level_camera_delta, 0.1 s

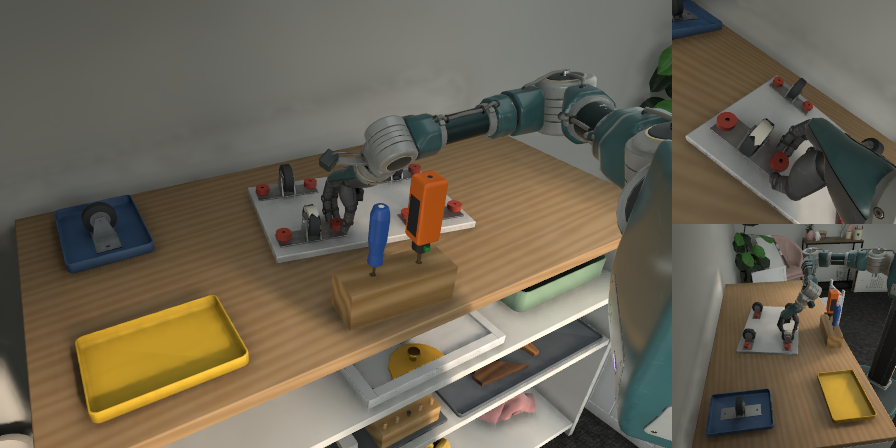R 18 516 824, -8 99 -6, -46 1 89, 32, tips 16 23 124, 24 70 125, 6 70 125, -10 41 63, -21 40 57. Base. Camera 557, 1 54 84, 100 -3 0

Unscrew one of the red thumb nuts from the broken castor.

R498501500501559499501t500500500i500500500m501500500r500500502l500500501 B500500500
